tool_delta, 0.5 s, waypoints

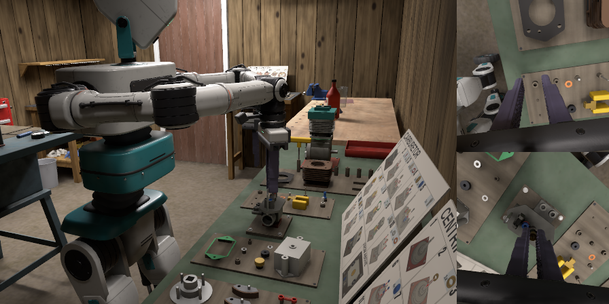R 106 369 925, 0 100 0, -14 0 99, 11. L 104 384 1179, 0 100 0, 93 0 -36, 30. Base. Camera 480, -1 28 96, 100 3 0

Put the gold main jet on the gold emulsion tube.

R500500508500500500496 L500500500500500500500 B500500500
